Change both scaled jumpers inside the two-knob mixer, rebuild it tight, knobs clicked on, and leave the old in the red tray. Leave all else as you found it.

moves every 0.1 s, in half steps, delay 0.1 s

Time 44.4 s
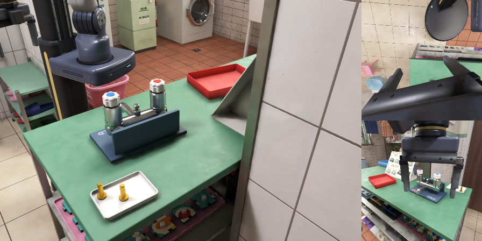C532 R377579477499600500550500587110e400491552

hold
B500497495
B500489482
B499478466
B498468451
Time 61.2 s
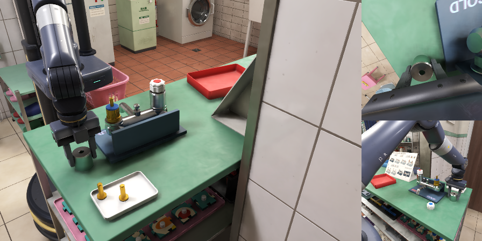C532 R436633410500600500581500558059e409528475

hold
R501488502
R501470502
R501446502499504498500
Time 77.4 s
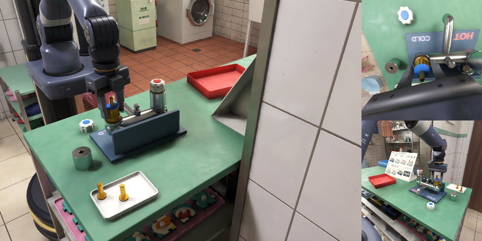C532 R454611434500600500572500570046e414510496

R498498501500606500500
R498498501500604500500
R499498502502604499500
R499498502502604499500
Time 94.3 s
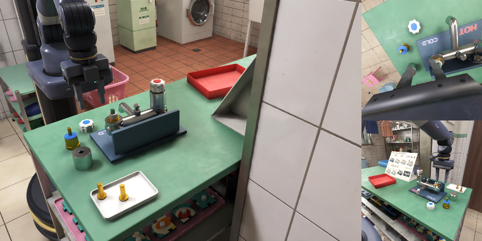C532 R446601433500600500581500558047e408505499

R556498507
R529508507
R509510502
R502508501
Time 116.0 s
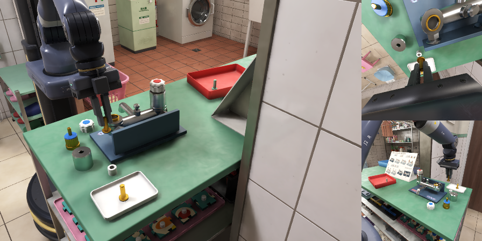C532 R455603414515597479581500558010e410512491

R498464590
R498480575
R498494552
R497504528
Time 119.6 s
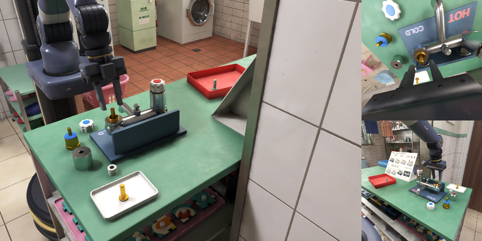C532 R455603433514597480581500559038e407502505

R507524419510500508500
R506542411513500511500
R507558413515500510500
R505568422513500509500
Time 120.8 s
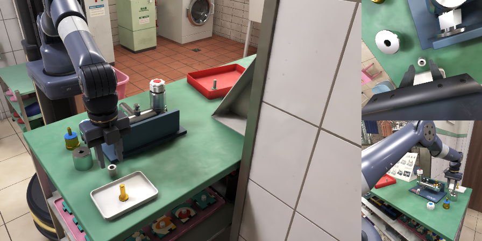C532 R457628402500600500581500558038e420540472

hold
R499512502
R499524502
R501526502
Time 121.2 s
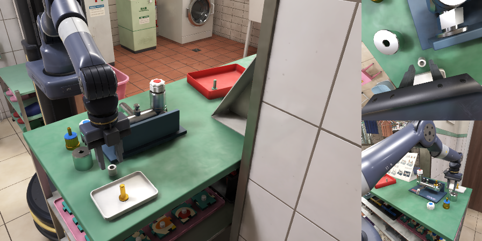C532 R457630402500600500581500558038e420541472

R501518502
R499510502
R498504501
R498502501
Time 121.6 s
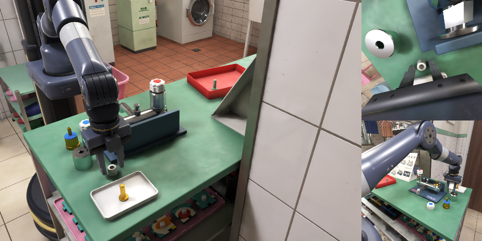C532 R457634402500600500581500558038e420543471

hold
hold
hold
R498498501500500500462
hold
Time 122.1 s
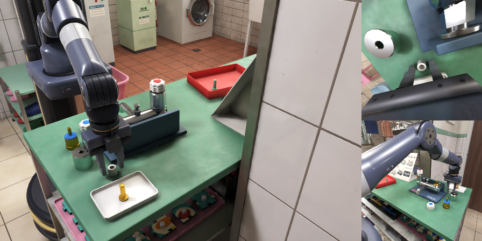C532 R457634402500600500581500558035e420543471

hold
hold
hold
hold
R501488502
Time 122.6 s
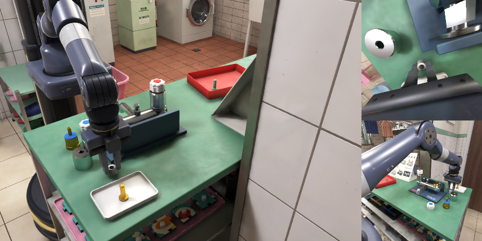C532 R457634402500600500581500558022e420543471

R499470502
R498444507
R496422516
R498408530
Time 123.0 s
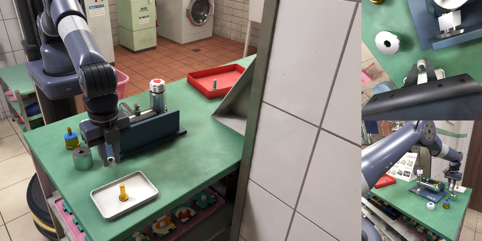C532 R457626403500600500581500558022e420540472

R496406545
R493412556
R492418567
R492428577
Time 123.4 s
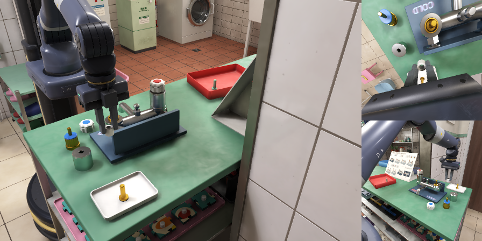C532 R456606413500600500581500558022e417524482

R492438583
R491454579
R492476569
R494496547
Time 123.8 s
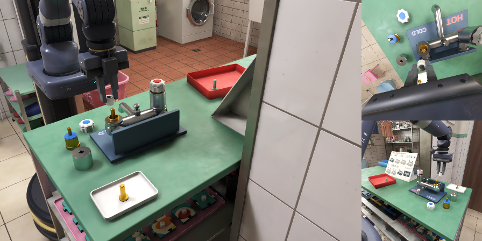C532 R455595429500600499581500558022e412509496

R497508526
R499512511
hold
R498502501
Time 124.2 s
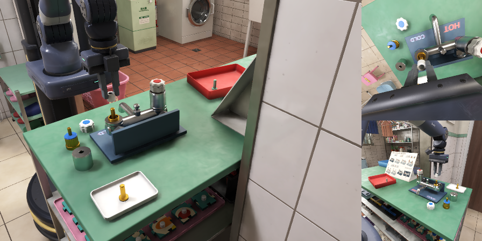C532 R454596434500600500581500558022e411506500

R498500501
hold
hold
R498516501
R498532499
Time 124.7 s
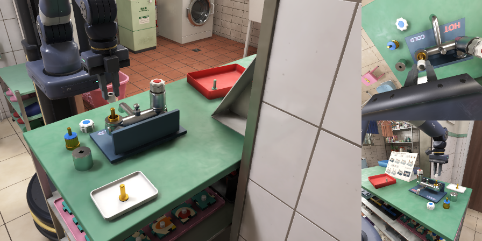C532 R454597434500600500581500558022e411506500

R498534499
R498528501
R498532501
R498538501
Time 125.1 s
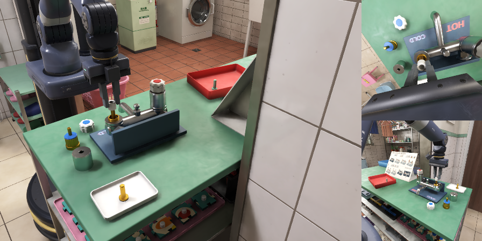C532 R454603434500600500581500558022e412508497

R498536501
R499526502
R499516502
R498508501
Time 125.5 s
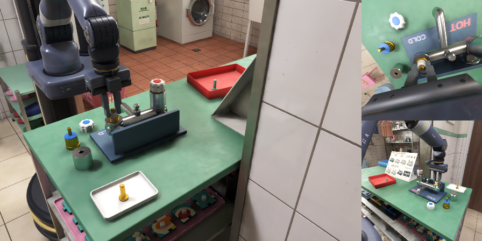C532 R454611434500600500581500559022e414510495

R498504501
R498502501
hold
hold
R498502501500502500529
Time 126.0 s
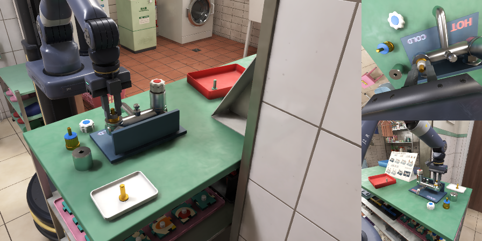C532 R454612434500600500581500559022e414510495

hold
R498500501500500500500
hold
hold
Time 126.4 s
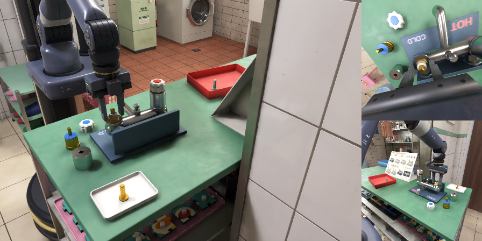C532 R454612434500600500581500558044e414511495

hold
R499488502
R499472502
R496458501
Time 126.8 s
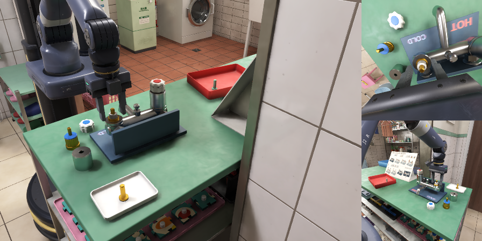C532 R454612434500600500581500558051e414510495

R494454500
R477462498
R451478497
R428498493
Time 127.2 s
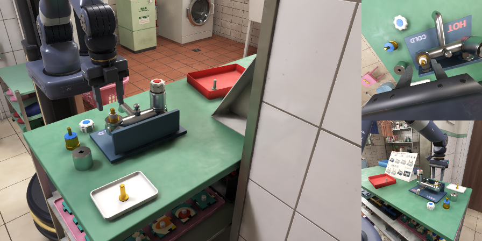C532 R452603434500600500581500558051e411507498

R411514492
R404530491
R411540492
R426544494
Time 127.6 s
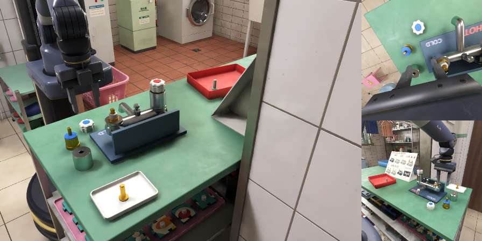C532 R434606432500600500581500558051e403504498

R447542496
R470532498
R485522500
R494514502
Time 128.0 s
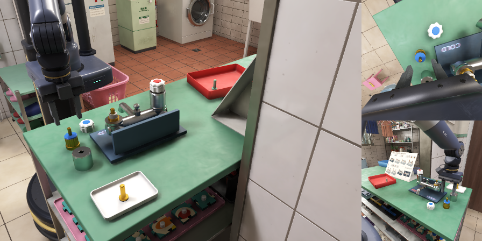C532 R423615431500600500581500558051e399505495

R498508501
R498502501
hold
hold
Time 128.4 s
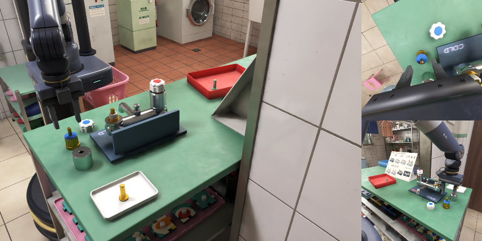C532 R422617431500600500581500558051e399506493

hold
R499518502
R499538502
R498556501
R498566501
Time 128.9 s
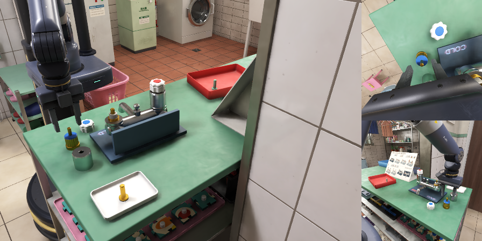C532 R422621431500600500581500558051e400508492

R498556501
R498536501
R499518502
R499510502
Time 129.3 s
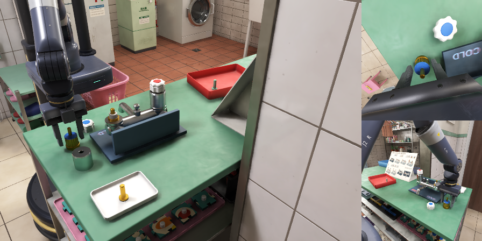C532 R422632431500600500581500558051e402513486

hold
hold
hold
R500498500500500500460
R500498500500500500460
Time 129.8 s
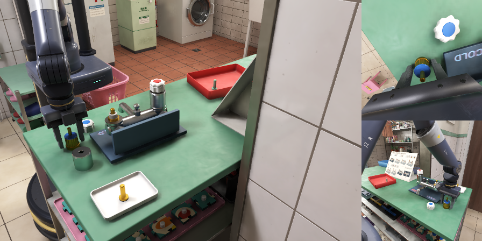C532 R422634431500600500581500558051e402514485

R499498502500500500460
R499498502500500500460
R498498501500500500490
R500498500500500500490
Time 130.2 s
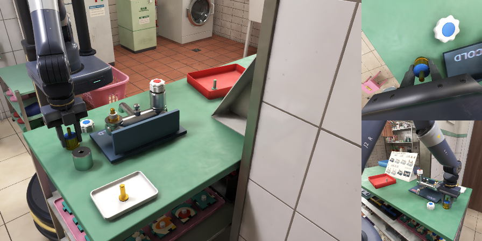C532 R422634431500600500581500558035e402514485

R501488502499498498490
R501468502499496498500
R509444502500488500500
R524422504500476500500
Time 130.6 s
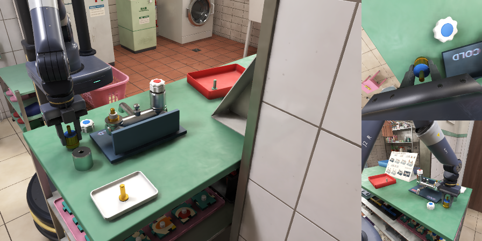C532 R422630431501600500580499560035e401511488

R539414506500466500500
R547418506500464500500
R552426506500464500500
R556432507500462500500
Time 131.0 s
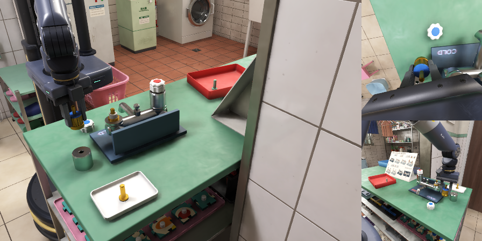C532 R430614432500600500565500576035e402506495

R560438506500462500500
R564438507500464500500
R565446509499466498500
R565460509499470498500
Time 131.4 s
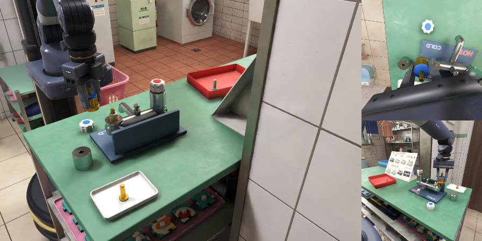C532 R443600433500600500542500591035e406504499

R550480507500480500500
R530498502500488500500
R511506501
R502506501499498498500
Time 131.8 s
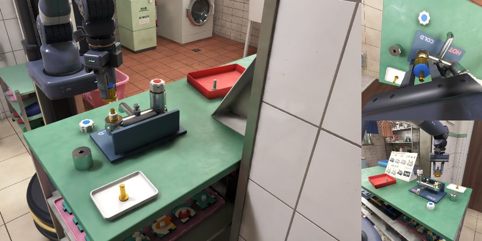C532 R454595434500600500526500597035e410506500

hold
R498500501500498500500
hold
R498498501500500500500
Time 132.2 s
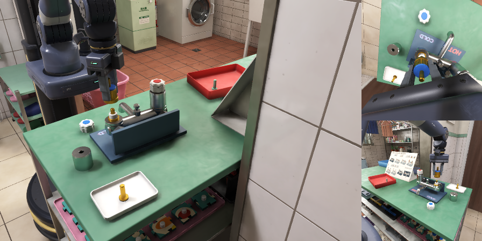C532 R454596434500600500525500597035e411506500

hold
R499506502
R497522503
R497538503
